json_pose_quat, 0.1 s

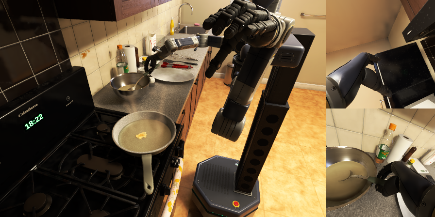R 650 -81 1060, 22 24 -94, 88 -48 8, 16, tips 15 31 124, 23 62 124, 6 62 124, -10 43 56, -22 42 51. L 202 703 1485, 50 73 -47, -1 -54 -84, 96, tips 15 12 123, 21 -106 124, 4 -106 125, -13 -107 122, -28 -104 102. Camera 179 1027 1591, 26 -78 -57, -95 -31 -1
{"right": {"position": [0.650, -0.081, 1.060], "rotation": [0.046, -0.844, -0.510, -0.159], "gripper": 0.016, "thumb": [0.015, 0.031, 0.124], "index": [0.023, 0.062, 0.124], "middle": [0.006, 0.062, 0.124], "ring": [-0.010, 0.043, 0.056], "little": [-0.022, 0.042, 0.051]}, "left": {"position": [0.202, 0.703, 1.485], "rotation": [0.462, -0.848, 0.129, -0.225], "gripper": 0.096, "thumb": [0.015, 0.012, 0.123], "index": [0.021, -0.106, 0.124], "middle": [0.004, -0.106, 0.125], "ring": [-0.013, -0.107, 0.122], "little": [-0.028, -0.104, 0.102]}}

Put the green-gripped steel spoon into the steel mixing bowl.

{"right": {"position": [0.650, -0.082, 1.057], "rotation": [0.047, -0.844, -0.509, -0.162], "gripper": 0.001, "thumb": [0.014, 0.043, 0.120], "index": [0.023, 0.058, 0.124], "middle": [0.006, 0.055, 0.121], "ring": [-0.010, 0.044, 0.055]}}
